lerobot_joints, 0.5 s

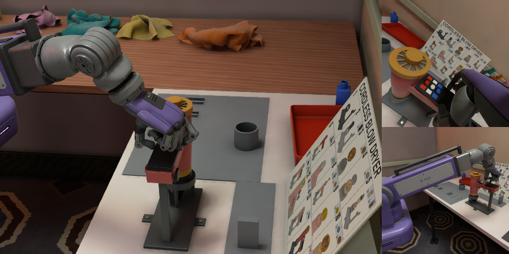R joints 12 107 46 15 -76 -21, 640 -58 185, -5 4 -100, 98 18 -4, 17, tips 18 21 106, 17 73 104, 7 33 70, -8 29 64, -17 31 57. Torso joints 498. Base. Camera 1036 -975 795, -31 82 -49, 94 33 -4
{"j1.pos": 11.6, "j2.pos": 107.1, "j3.pos": 46.1, "j4.pos": 14.7, "j5.pos": -75.6, "j6.pos": -20.7, "grip.pos": 18, "thumb_x.pos": 17.7, "thumb_y.pos": 21.2, "thumb_z.pos": 105.8, "index_x.pos": 17.0, "index_y.pos": 73.2, "index_z.pos": 104.0, "middle_x.pos": 6.7, "middle_y.pos": 32.5, "middle_z.pos": 70.4, "ring_x.pos": -7.5, "ring_y.pos": 29.1, "ring_z.pos": 63.8, "little_x.pos": -17.1, "little_y.pos": 30.5, "little_z.pos": 56.7, "t1.pos": 497.8, "forward.pos": 0.0, "left.pos": 0.0, "turn_left.pos": 0.0}

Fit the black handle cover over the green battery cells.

{"j1.pos": 11.5, "j2.pos": 108.1, "j3.pos": 49.1, "j4.pos": 14.7, "j5.pos": -76.7, "j6.pos": -20.6, "grip.pos": 2, "thumb_x.pos": 16.6, "thumb_y.pos": 28.2, "thumb_z.pos": 102.9, "index_x.pos": 17.7, "index_y.pos": 68.2, "index_z.pos": 102.5, "middle_x.pos": 6.7, "middle_y.pos": 32.5, "middle_z.pos": 70.2, "ring_x.pos": -7.8, "ring_y.pos": 29.3, "ring_z.pos": 62.8, "little_x.pos": -16.2, "little_y.pos": 30.6, "little_z.pos": 57.0, "t1.pos": 497.8, "forward.pos": 0.0, "left.pos": 0.0, "turn_left.pos": 0.0}
